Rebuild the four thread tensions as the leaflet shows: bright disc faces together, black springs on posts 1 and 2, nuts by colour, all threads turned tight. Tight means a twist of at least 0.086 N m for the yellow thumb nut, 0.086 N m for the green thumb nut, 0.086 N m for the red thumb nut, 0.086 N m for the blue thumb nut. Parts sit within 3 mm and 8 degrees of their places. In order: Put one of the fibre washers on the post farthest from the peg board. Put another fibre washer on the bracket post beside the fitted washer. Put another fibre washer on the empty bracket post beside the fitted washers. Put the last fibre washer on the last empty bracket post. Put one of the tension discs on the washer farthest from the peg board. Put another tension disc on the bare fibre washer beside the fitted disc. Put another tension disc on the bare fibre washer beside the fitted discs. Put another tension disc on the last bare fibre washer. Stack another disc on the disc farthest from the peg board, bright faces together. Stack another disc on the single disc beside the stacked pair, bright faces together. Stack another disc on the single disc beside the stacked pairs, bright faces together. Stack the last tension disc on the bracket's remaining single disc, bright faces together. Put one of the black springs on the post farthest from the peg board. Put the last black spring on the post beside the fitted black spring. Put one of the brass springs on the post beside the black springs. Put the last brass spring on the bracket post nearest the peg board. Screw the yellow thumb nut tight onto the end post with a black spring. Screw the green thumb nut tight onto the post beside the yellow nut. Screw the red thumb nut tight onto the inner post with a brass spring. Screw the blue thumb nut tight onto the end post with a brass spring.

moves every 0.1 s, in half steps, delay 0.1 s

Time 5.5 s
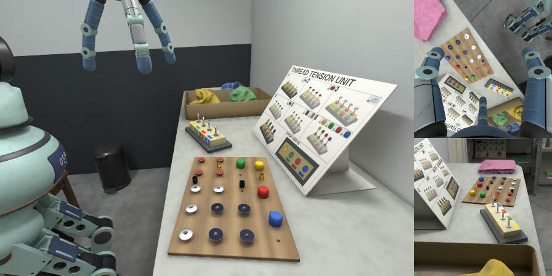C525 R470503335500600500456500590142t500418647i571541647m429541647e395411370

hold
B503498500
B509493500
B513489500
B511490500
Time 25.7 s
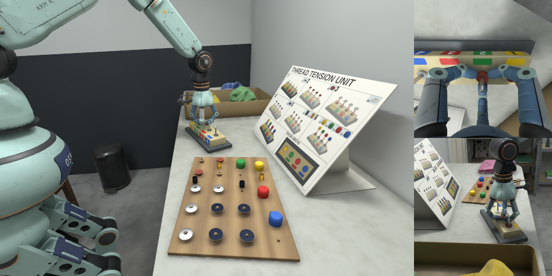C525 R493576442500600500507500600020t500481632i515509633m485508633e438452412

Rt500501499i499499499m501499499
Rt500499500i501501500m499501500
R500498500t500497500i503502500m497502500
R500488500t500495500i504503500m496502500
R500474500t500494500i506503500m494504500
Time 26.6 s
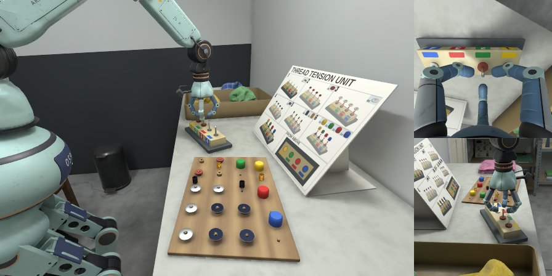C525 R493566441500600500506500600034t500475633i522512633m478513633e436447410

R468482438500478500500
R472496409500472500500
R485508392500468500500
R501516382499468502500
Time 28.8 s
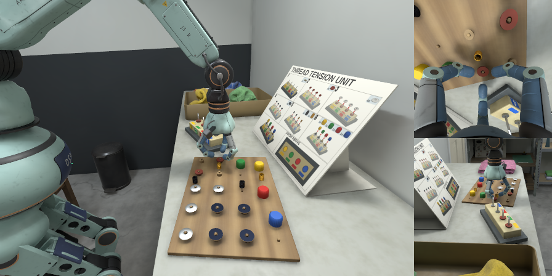C525 R506581385500600500439500579034t500475633i522512633m478513633e448453383

R500524500
R500520500
R500510500
hold
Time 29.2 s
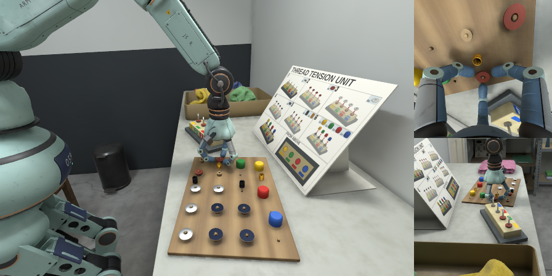C525 R507584385500600500439500579034t500475633i522512633m478513633e450455383

hold
Rt500506500i495498500m505497500
hold
Rt500505500i495497500m505497500
Rt500503500i496497500m505497500
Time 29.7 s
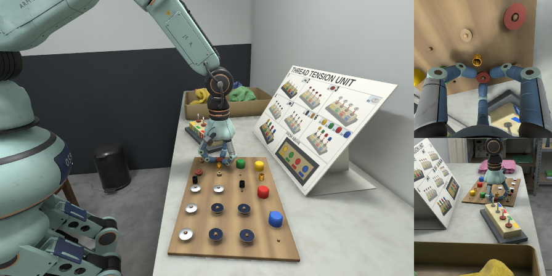C525 R507584385500600500439500579025t500480633i518511633m482510633e450456383

Rt500503500i496497500m505497500
Rt500498500i500500499m505497500
Rt500500499i497498498m502499498
R500502500t500503498i494497496m504498496
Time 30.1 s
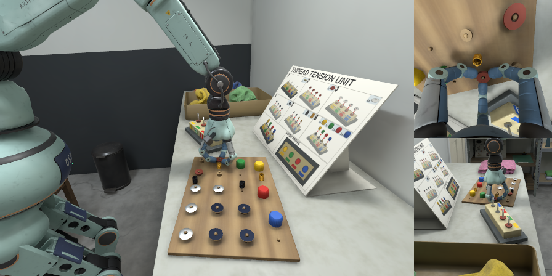C525 R507584385500600500439500579022t500480633i517509633m485508634e450456383

R500500500t500503498i496498498m502499497
R500488500t500502499
R499472502
R496454514500508500500
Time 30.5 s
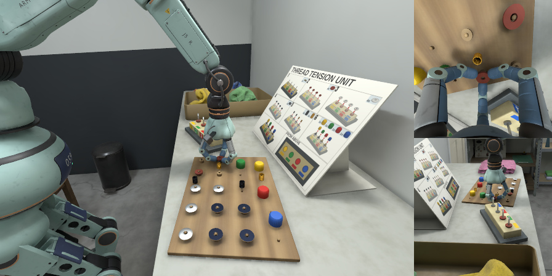C525 R507583385500600500439500579021t500481632i516509633m485508632e449455383

R493442533502516501500
R490436565502526501500m503499498
R487436589500534500500
R483440605500538500500t500502499i496498498
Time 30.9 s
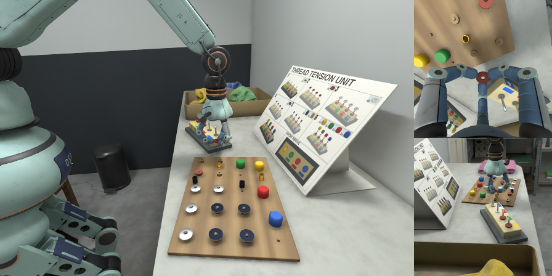C525 R505570395500600500452500588021t500481632i516509633m485508632e444447386

R480450610500538500500m504498498
R482462611500538500500
R483476603502538501500
R487500577502538501500
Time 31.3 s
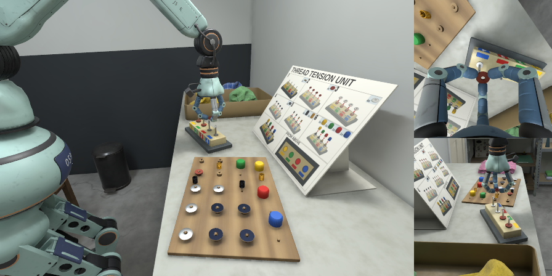C525 R500559422501600500483500599020t500481632i516509632m485508632e436441399

R492520554502536501500
R497530527502528501500
R498530511500522500500
R499520502500512500500
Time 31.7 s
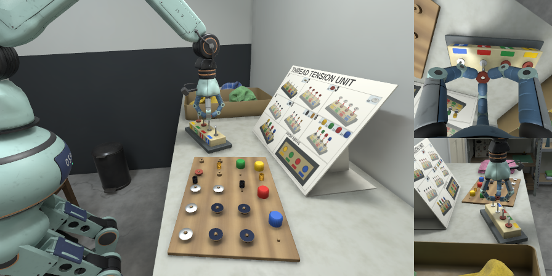C525 R499564429500600500504500600020t500481632i516509632m485508632e437444403

hold
R500502500
R500502500
hold
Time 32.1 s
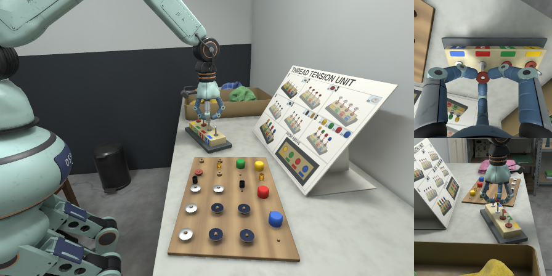C525 R499566430500600500507500600020t500481632i516509632m485508632e438446404

Rt500503498i496497497
hold
hold
R500502500
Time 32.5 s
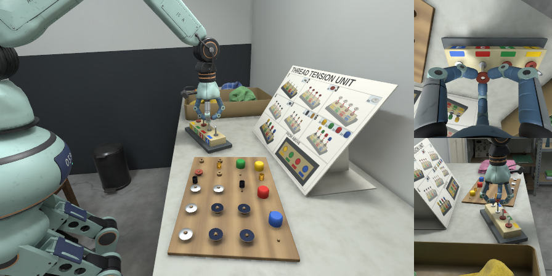C525 R499566430500600500507500600020t500481632i516508632m485508632e438446404

R499504497
R499506497
R500508500
R502510501
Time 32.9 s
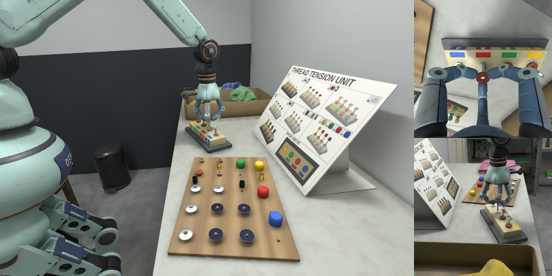C525 R499567429500600500507500600020t500481632i516508632m485508632e438446404

R503510502
R502506501
hold
hold
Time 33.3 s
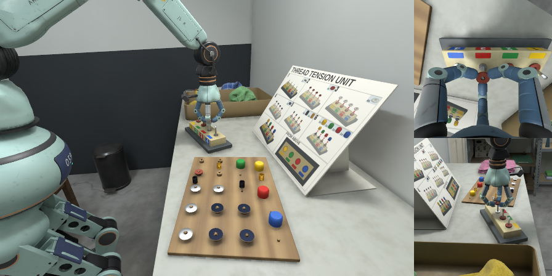C525 R499568429500600500507500600020t500481632i516508632m485508632e439448404

R500510500
R500520500
R502528501
R502530501
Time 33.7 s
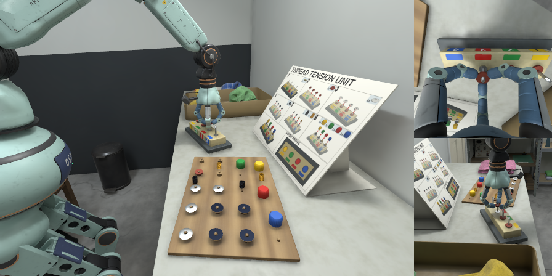C525 R499571429500600500507500600020t500481632i516508632m485508632e440449404

R500524500
R500514500
hold
hold
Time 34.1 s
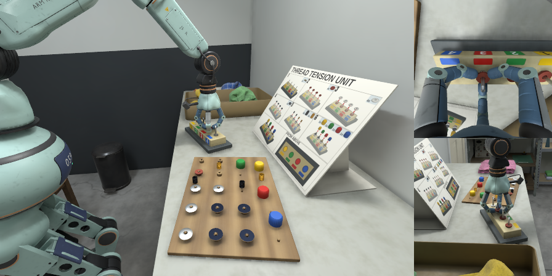C525 R499576429500600500507500600020t500481632i516508632m485508632e441452405

hold
Rt500501499i498499499m501499499
Rt500500499i499500500m501500500
Rt500498500i502501500m498501500
R500498500t500496500i504502500m496502500
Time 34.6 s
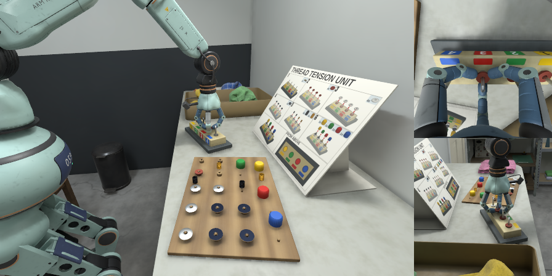C525 R499576430500600500507500600021t500480632i517509633m485508632e441452405

R500488500t500494501i505503500m494504500
R500474500t500496500i504503500
R500456500500496500500t500498500
R499446497500492500500
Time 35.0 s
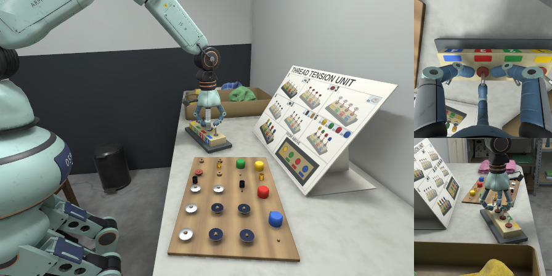C525 R499571430500600500507500600033t500475632i521512632m479512632e440450405

R498452485500486500500
R494468468500482500500
R491484440499482502500
R488498414499482502500
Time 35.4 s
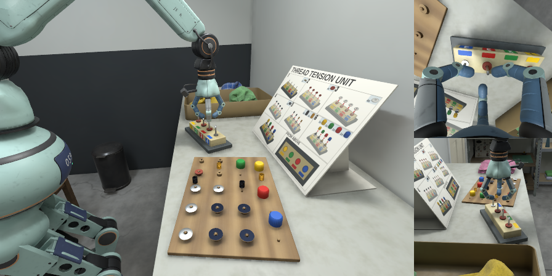C525 R498562424501600500495500600034t500475632i522512632m478512632e437443402

R484510398500482500500
R481518387500480500500
R482522385500480500500
R483526388499482502500
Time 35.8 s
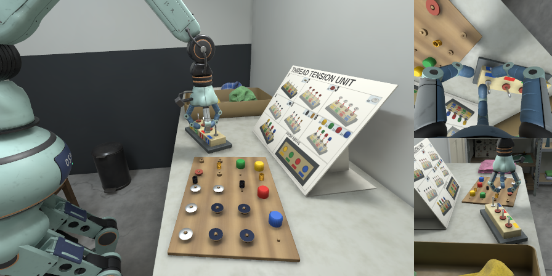C525 R495565401500600501481499598034t500475632i522512632m478512632e436438392

R481532387499482502500
R483534392500480500500
R485536403498480499500
R489536427498482499500
